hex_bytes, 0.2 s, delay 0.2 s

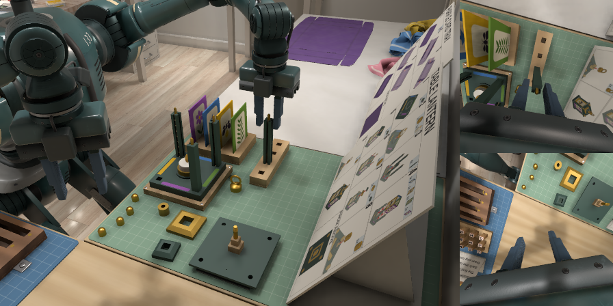R -224 361 443, 0 100 0, 98 0 20, 45. L 67 431 731, 0 100 0, 91 0 -42, 27. Base. Camera 563, -2 57 82, 100 3 0

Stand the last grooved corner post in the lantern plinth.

800800800800800800968800800800800800800EAA800800800
